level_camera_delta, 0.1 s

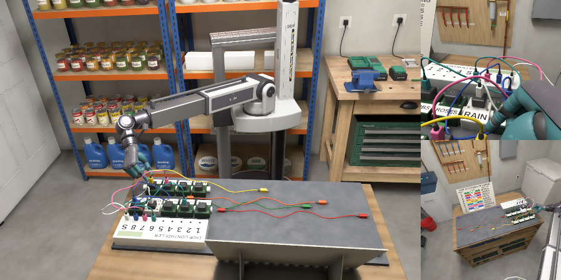R -301 830 1068, 56 81 -20, -27 -5 -96, 8, tips 15 29 122, 15 67 123, 6 37 87, -9 31 78, -18 32 70. Base. Camera 925, -4 54 84, 100 7 0

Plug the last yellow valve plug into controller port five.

R485453506500500500492t501517494i502483496m501498497r500499497l501500498 B500500500
